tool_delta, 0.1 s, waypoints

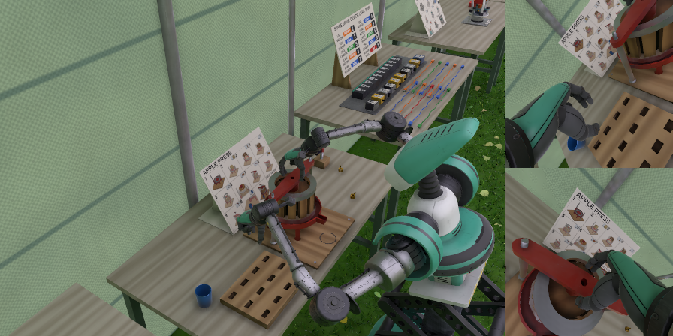R 113 1063 1476, 0 100 0, -82 0 58, 62, tips 15 8 125, 24 85 125, 6 85 125, -10 42 60, -22 41 54. L -35 1093 1175, 0 100 0, 49 0 -87, 42, tips 15 -18 124, 24 -75 125, 6 -75 125, -10 -40 66, -21 -39 60. Base. Camera 1309, -2 57 82, 100 4 0

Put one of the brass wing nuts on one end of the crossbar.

R490489466501500498501t500499500m500500500r500498505l501499502 L500500500500499500499t500499500i500500500r500500500l500500500 B499501500
